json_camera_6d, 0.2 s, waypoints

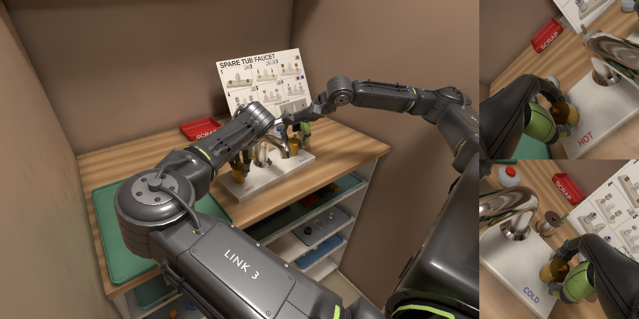R 183 -54 842, 2 82 57, -78 -34 52, 35, tips 16 23 124, 25 73 125, 6 73 125, -10 43 56, -22 42 51. L -1 24 726, 1 82 57, 48 49 -73, 35, tips 17 -21 124, 24 -71 125, 7 -71 125, -10 -43 56, -22 -42 51. Base. Camera 505, -1 -82 -57
{"right": {"position": [0.183, -0.054, 0.842], "rotation": [-0.620, 0.461, -0.635, -0.785, -0.341, 0.518], "gripper": 0.035, "thumb": [0.016, 0.023, 0.124], "index": [0.025, 0.073, 0.125], "middle": [0.006, 0.073, 0.125], "ring": [-0.010, 0.043, 0.056], "little": [-0.022, 0.042, 0.051]}, "left": {"position": [-0.001, 0.024, 0.726], "rotation": [0.877, -0.281, 0.391, 0.481, 0.491, -0.726], "gripper": 0.035, "thumb": [0.017, -0.021, 0.124], "index": [0.024, -0.071, 0.125], "middle": [0.007, -0.071, 0.125], "ring": [-0.010, -0.043, 0.056], "little": [-0.022, -0.042, 0.051]}, "base": [0.000, 0.000, 0.000]}

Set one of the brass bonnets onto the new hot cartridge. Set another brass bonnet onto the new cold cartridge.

{"right": {"position": [0.183, -0.052, 0.843], "rotation": [-0.984, 0.117, -0.132, -0.175, -0.557, 0.812], "gripper": 0.020, "thumb": [0.018, 0.042, 0.119], "index": [0.023, 0.061, 0.123], "middle": [0.006, 0.062, 0.122], "ring": [-0.010, 0.042, 0.056], "little": [-0.022, 0.042, 0.051]}, "left": {"position": [-0.001, 0.026, 0.727], "rotation": [0.973, 0.118, -0.196, -0.229, 0.552, -0.802], "gripper": 0.021, "thumb": [0.015, -0.044, 0.118], "index": [0.023, -0.059, 0.122], "middle": [0.006, -0.059, 0.121], "ring": [-0.010, -0.043, 0.056], "little": [-0.022, -0.042, 0.051]}, "base": [0.000, 0.000, 0.000]}
